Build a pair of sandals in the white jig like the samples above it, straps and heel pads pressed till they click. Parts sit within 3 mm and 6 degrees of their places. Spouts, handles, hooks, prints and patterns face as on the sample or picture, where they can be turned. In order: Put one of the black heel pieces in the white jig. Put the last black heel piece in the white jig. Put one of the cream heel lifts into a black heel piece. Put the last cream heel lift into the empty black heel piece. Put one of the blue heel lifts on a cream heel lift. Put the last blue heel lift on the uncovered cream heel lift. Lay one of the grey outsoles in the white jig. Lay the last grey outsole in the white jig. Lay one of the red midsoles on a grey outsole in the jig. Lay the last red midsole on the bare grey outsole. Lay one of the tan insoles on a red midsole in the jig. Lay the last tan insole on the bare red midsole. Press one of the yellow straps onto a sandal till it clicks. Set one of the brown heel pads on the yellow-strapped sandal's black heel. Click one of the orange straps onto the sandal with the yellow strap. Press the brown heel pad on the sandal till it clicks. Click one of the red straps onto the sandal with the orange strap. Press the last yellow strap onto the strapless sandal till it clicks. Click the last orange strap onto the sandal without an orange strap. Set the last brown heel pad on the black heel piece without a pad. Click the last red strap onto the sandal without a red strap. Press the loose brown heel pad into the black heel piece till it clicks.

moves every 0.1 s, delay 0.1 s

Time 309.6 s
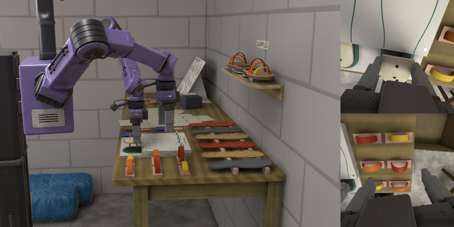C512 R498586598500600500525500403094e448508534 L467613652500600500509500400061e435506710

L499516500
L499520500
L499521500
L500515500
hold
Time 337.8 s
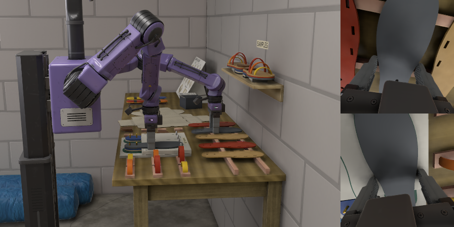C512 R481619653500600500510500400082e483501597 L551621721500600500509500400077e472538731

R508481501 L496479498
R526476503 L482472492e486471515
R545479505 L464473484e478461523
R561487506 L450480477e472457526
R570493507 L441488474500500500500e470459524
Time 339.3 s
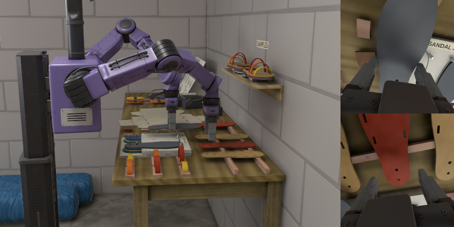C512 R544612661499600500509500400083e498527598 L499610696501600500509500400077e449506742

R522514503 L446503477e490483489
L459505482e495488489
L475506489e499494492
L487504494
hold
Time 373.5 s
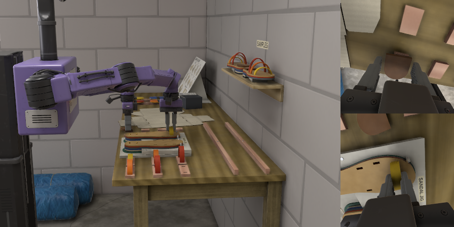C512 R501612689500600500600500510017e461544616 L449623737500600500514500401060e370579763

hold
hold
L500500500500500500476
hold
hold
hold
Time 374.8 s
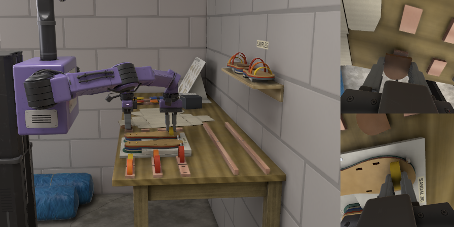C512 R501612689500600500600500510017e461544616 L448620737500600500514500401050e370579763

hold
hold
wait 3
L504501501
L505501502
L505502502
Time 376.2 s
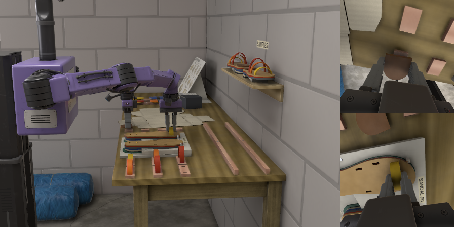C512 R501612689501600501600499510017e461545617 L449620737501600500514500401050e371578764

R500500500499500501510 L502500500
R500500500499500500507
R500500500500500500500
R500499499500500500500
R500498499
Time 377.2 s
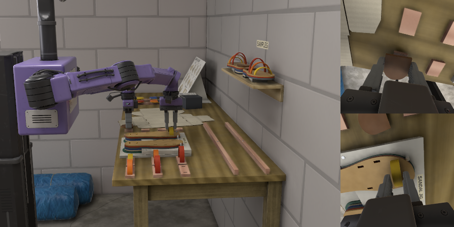C512 R501609689500600500600500510024e461542615 L450619737500600500514500401050e371578764

R483491450500500500506 L512484449500501500500e547429523
R478497440 L514488441e563397519
R476501438 L513491438500502500500e572383504
R474503436 L514493436499502500500
R473504435e502482432 L515494432
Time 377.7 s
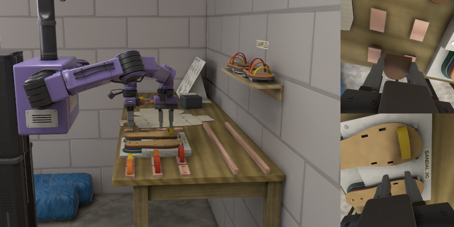C512 R495605672501600500600499510030e468532594 L454614721500600501513501401050e389549771

R472504432e498485431 L516495428498503500500
R473504430e493488431 L516495425
R473504429e488489431 L514498431498503500500
R472504429e484493431 L510503444
R471504429e479496432 L506505462
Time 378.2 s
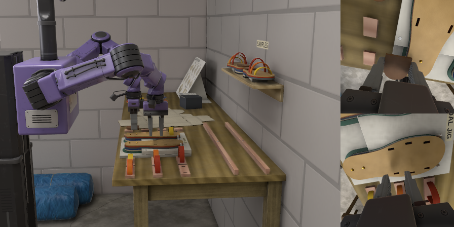C512 R486607646501600500600499510030e468525568 L461611695500600502510502401050e419520757

R471504430e474500432 L503505479
R472504430e469503432
R472504430499501501500e463507432 L501501496
R472505429e457512433
R472505429e449518433
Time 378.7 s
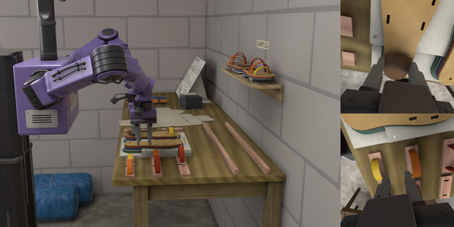C512 R476608618501600500600499509030e458525541 L463613685500600500509500400050e427518750

R475507438
R479510451
R486510467
R492507482
hold
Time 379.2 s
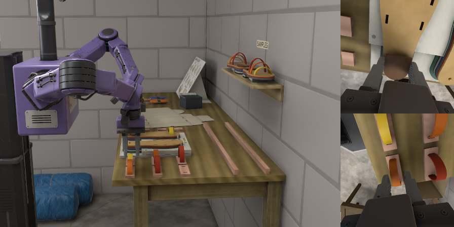C512 R467610596500600500600500509030e442532519 L463613685500600500509500400050e428518750

hold
R500501499500500500500
hold
hold
hold
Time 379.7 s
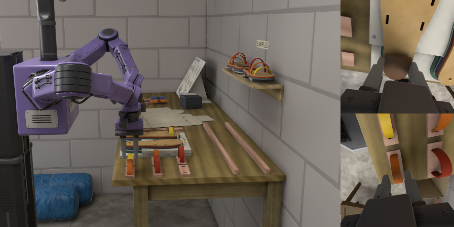C512 R467611594500600500600500509030e440534518 L463613685500600500509500400050e428518750

hold
L499500500
L498499500
L497499500
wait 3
R499507500 L499503500
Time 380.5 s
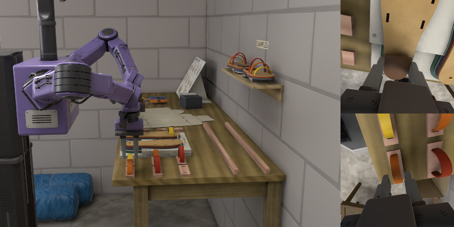C512 R467611594500600500600500509030e440534517 L462613685500600500509500400050e427518750

R499513500 L499506500
R499516500 L499507500
R500514500 L499506500
R500510500 L500504500
hold
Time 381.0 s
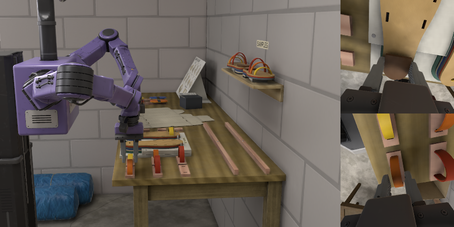C512 R467615594500600500600500509030e441535518 L462614685500600500509500400050e428518750

hold
hold
hold
L500500500
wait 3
R500500500500500500470 L500500500500500500510
L500500500500500500507
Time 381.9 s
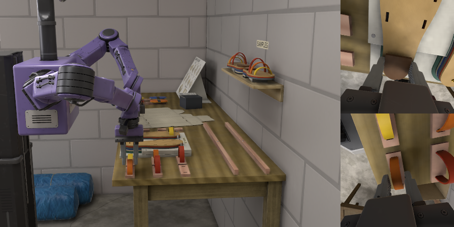C512 R467617594500600500600500509030e441535518 L462615685500600500509500400050e428518750

hold
hold
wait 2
R500494500 L497495500
R500488500 L494490500
R500488500 L493489500
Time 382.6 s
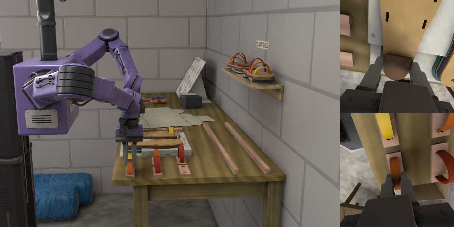C512 R467617594500600500600500509017e441535518 L462614685500600500509500400057e428518750

R499492500
L498496500
hold
hold
L500500500500500500466
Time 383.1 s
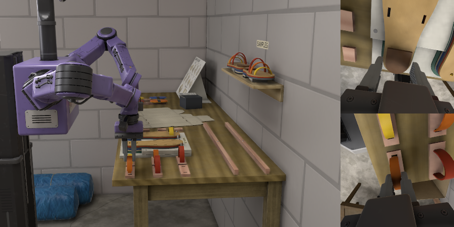C512 R466614594500600500600500509017e440534518 L460612685500600500509500400057e426517750

hold
hold
hold
L500501500
L500505500
L499511500
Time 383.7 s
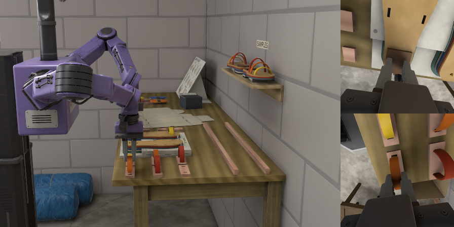C512 R467614594500600500600500509017e440534518 L460612685500600500509500400023e426517751

L500517500
L500520500
L500518500
hold
hold
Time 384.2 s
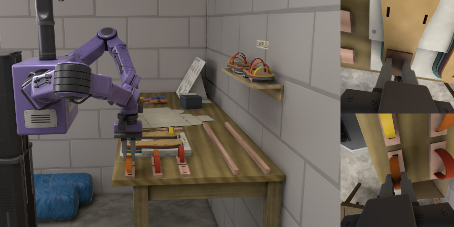C512 R466613594500600500600500509017e440534518 L460614685501600500509500400023e427517750

hold
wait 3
R504500501
R505500501
hold
hold
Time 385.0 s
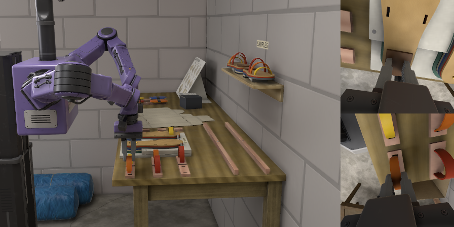C512 R466613594500600500600500509017e441534518 L460614685501600500509500400023e427517750

hold
L500506500e502505502
R503499500 L501496501e496501504
R503489502 L503488504e491499507
R503479506 L508483511500499500538
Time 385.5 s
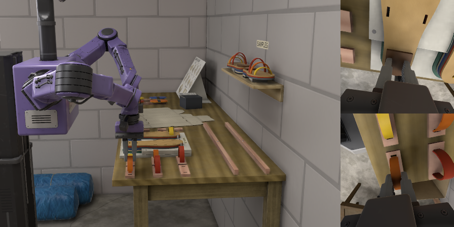C512 R467613594500600500600500509017e441534518 L460614685500600500509500400023e427517750

R506473522 L516483524500498500500
R511476541 L524489538500496500500
R517483558e545471552 L532496549500494500500e479515522
R520491568e549477562 L536501554500494500500e481518521
R520496572e546485566 L537502556500493500500e484518518
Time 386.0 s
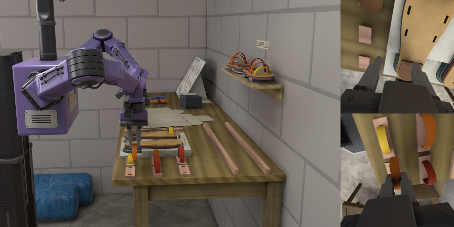C512 R471605606500600499600500509017e447526527 L468609697500600500513500401061e420519756

R519498573e541490569 L536502555500493500500e488516513
R519499573e535495569 L535502554501493500500e492514510
R520500573e529499569 L536502554501493500500
R520500574e524503569 L536503555501493500500
R521500573e519506569 L536504554500494499500
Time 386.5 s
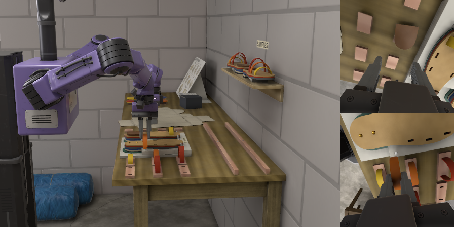C512 R478604634500600499600501509017e463521554 L481610718499600500522500403061e416525761

R520499573e515510569 L530506545500495499500
R520499572e510513569 L522508535
R521499573e505516569 L513507521
R521500572e501520570
R521500572e495522572
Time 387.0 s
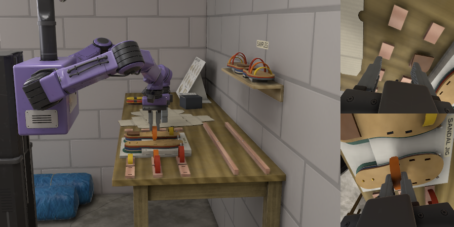C512 R485604662499600499600501509017e468524581 L491612733500600499528500404061e417529762

R521501570501499499500e490527571
R517504559
R513507545
R508506527
R505504513
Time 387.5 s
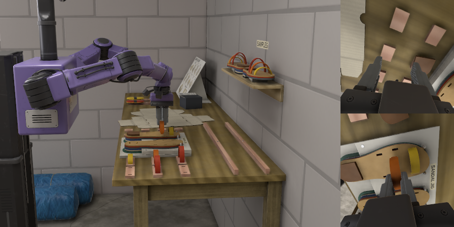C512 R491605686499600499600501510017e464534607 L491612734500600500528500404061e417529762

hold
hold
hold
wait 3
R499500499 L500500499
R498500499
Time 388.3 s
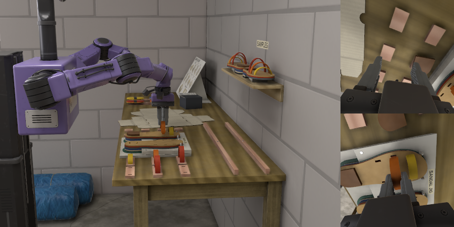C512 R492605688500600500600500510017e463536611 L491612734500600500528500404061e417529762

L500500499
hold
hold
R500503500
R500506501
R500509501
